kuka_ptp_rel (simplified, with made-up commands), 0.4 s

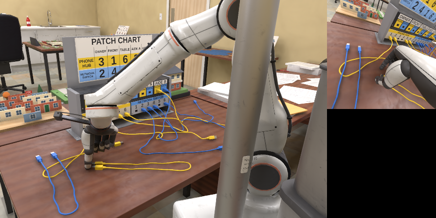R joints -60 8 123 -66 43 103, 413 420 21, 3 19 -98, 99 -14 0, 16, tips 22 40 177, 21 93 178, 9 62 105, -14 57 94, -30 55 85. Torso joints 330. Base. Camera -389 388 508, 90 -26 -36, -27 -96 2

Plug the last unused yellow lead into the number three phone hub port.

PTP_REL {A1 0.54, A2 -1.75, A3 2.10, A4 -0.27, A5 -0.64, A6 0.30}
GRIP(16.0)
